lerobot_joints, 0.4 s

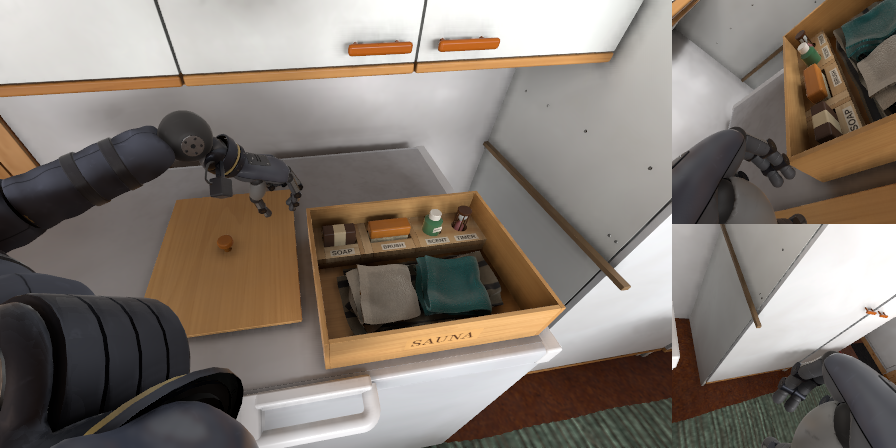R joints 89 79 -67 133 75 -84 53, 435 -295 235, 0 0 -100, 100 0 0, 32, tips 15 23 124, 24 70 125, 6 71 125, -10 40 66, -21 39 60. L joints 125 107 -121 123 85 -57 -11, 417 421 130, 10 5 -99, -89 45 -7, 33, tips 15 -23 125, 24 -71 125, 6 -71 125, -10 -41 66, -21 -39 59. Torso joints 716. Base. Head 37 45. Camera 116 50 545, 57 42 -71, 60 -80 0
{"right_j1.pos": 89.1, "right_j2.pos": 79.5, "right_j3.pos": -66.9, "right_j4.pos": 133.4, "right_j5.pos": 75.2, "right_j6.pos": -84.1, "right_j7.pos": 53.5, "right_grip.pos": 34, "right_thumb_x.pos": 15.1, "right_thumb_y.pos": 23.2, "right_thumb_z.pos": 124.1, "right_index_x.pos": 24.0, "right_index_y.pos": 70.5, "right_index_z.pos": 125.0, "right_middle_x.pos": 6.3, "right_middle_y.pos": 70.6, "right_middle_z.pos": 125.5, "right_ring_x.pos": -9.6, "right_ring_y.pos": 40.2, "right_ring_z.pos": 65.7, "right_little_x.pos": -21.3, "right_little_y.pos": 38.9, "right_little_z.pos": 59.9, "left_j1.pos": 125.2, "left_j2.pos": 106.7, "left_j3.pos": -120.7, "left_j4.pos": 122.5, "left_j5.pos": 85.4, "left_j6.pos": -56.6, "left_j7.pos": -10.6, "left_grip.pos": 35, "left_thumb_x.pos": 14.8, "left_thumb_y.pos": -22.6, "left_thumb_z.pos": 124.6, "left_index_x.pos": 23.6, "left_index_y.pos": -70.8, "left_index_z.pos": 125.4, "left_middle_x.pos": 6.3, "left_middle_y.pos": -71.2, "left_middle_z.pos": 125.4, "left_ring_x.pos": -9.7, "left_ring_y.pos": -40.6, "left_ring_z.pos": 65.6, "left_little_x.pos": -21.0, "left_little_y.pos": -39.3, "left_little_z.pos": 59.2, "t1.pos": 715.6, "forward.pos": 0.0, "left.pos": 0.0, "turn_left.pos": 0.0, "pan.pos": 36.9, "tilt.pos": 44.9}

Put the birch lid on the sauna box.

{"right_j1.pos": 89.3, "right_j2.pos": 79.4, "right_j3.pos": -66.8, "right_j4.pos": 133.4, "right_j5.pos": 75.4, "right_j6.pos": -84.3, "right_j7.pos": 53.5, "right_grip.pos": 34, "right_thumb_x.pos": 14.9, "right_thumb_y.pos": 23.7, "right_thumb_z.pos": 124.0, "right_index_x.pos": 24.0, "right_index_y.pos": 70.4, "right_index_z.pos": 125.0, "right_middle_x.pos": 6.3, "right_middle_y.pos": 70.4, "right_middle_z.pos": 125.4, "right_ring_x.pos": -9.6, "right_ring_y.pos": 40.2, "right_ring_z.pos": 65.8, "right_little_x.pos": -21.2, "right_little_y.pos": 39.3, "right_little_z.pos": 60.1, "left_j1.pos": 124.4, "left_j2.pos": 114.7, "left_j3.pos": -117.4, "left_j4.pos": 109.3, "left_j5.pos": 107.8, "left_j6.pos": -68.7, "left_j7.pos": -48.0, "left_grip.pos": 35, "left_thumb_x.pos": 14.6, "left_thumb_y.pos": -21.9, "left_thumb_z.pos": 124.6, "left_index_x.pos": 23.6, "left_index_y.pos": -70.6, "left_index_z.pos": 125.4, "left_middle_x.pos": 6.2, "left_middle_y.pos": -71.2, "left_middle_z.pos": 125.4, "left_ring_x.pos": -9.7, "left_ring_y.pos": -40.7, "left_ring_z.pos": 65.4, "left_little_x.pos": -20.7, "left_little_y.pos": -39.5, "left_little_z.pos": 59.0, "t1.pos": 714.1, "forward.pos": 0.0, "left.pos": 0.0, "turn_left.pos": 0.0, "pan.pos": 36.9, "tilt.pos": 44.9}
